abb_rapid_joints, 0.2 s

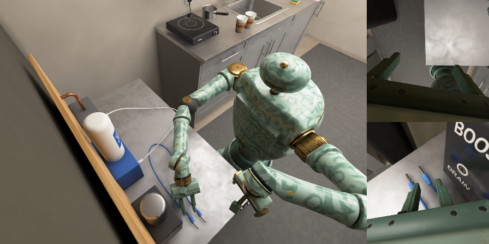R joints 96 -4 -86 58 -97 56 -39, 605 191 42, 13 69 -71, 98 -19 0, 33. L joints 159 51 -127 112 164 -111 86, 429 267 195, -12 0 -99, 0 -100 0, 110. Torso joints 210. Base. Camera 715 324 869, -28 -53 -80, -89 45 2
T_ROB_R: MoveAbsJ [96.2,-3.7,-85.7,58.2,-97.5,55.5,-38.8], vmax, fine, tool0;
T_ROB_R: g_MoveTo 32.5;
T_ROB_L: MoveAbsJ [159.1,51.1,-127.4,112.3,163.7,-111.4,85.6], vmax, fine, tool0;
T_ROB_L: g_MoveTo 110.0;
Set_torso [209.7];
Set_base [0.0,0.0,0.0];

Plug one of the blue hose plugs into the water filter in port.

T_ROB_R: MoveAbsJ [94.4,-6.9,-85.5,53.0,-96.9,54.4,-41.7], vmax, fine, tool0;
Set_base [0.1,0.0,0.0];
